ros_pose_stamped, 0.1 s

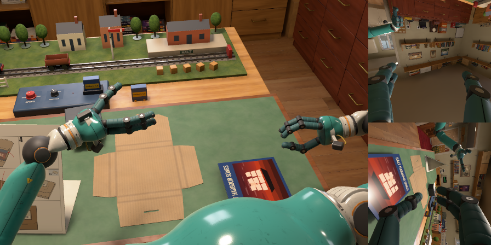R 381 -330 184, 30 92 -23, 13 20 97, 28, tips 0 -23 146, 12 22 147, -12 22 147. L 468 72 355, 27 -95 13, 96 28 4, 126, tips 0 75 145, 12 -74 147, -12 -74 147. Base. Camera -270 212 920, 72 -26 -65, -35 -94 0
right_pose: {position: {x: 0.3806, y: -0.3305, z: 0.1842}, orientation: {x: 0.149, y: 0.771, z: 0.615, w: 0.078}}
right_gripper: {position: 0.0276}
right_thumb: {thumb_x: 0.0000, thumb_y: -0.0229, thumb_z: 0.1455}
right_index: {index_x: 0.0115, index_y: 0.0218, index_z: 0.1469}
right_middle: {middle_x: -0.0115, middle_y: 0.0218, middle_z: 0.1469}
left_pose: {position: {x: 0.4679, y: 0.0719, z: 0.3546}, orientation: {x: 0.408, y: 0.520, z: -0.440, w: 0.608}}
left_gripper: {position: 0.1261}
left_thumb: {thumb_x: 0.0000, thumb_y: 0.0751, thumb_z: 0.1455}
left_index: {index_x: 0.0115, index_y: -0.0741, index_z: 0.1465}
left_middle: {middle_x: -0.0115, middle_y: -0.0741, middle_z: 0.1465}
base: {forward: 0.0000, left: 0.0000, turn_left: 0.000}

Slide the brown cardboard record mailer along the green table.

right_pose: {position: {x: 0.3744, y: -0.3490, z: 0.1579}, orientation: {x: 0.128, y: 0.813, z: 0.563, w: 0.073}}
right_gripper: {position: 0.0282}
right_thumb: {thumb_x: 0.0000, thumb_y: -0.0233, thumb_z: 0.1457}
right_index: {index_x: 0.0115, index_y: 0.0223, index_z: 0.1471}
right_middle: {middle_x: -0.0115, middle_y: 0.0223, middle_z: 0.1471}
left_pose: {position: {x: 0.4665, y: 0.0483, z: 0.3184}, orientation: {x: 0.517, y: 0.480, z: -0.373, w: 0.603}}
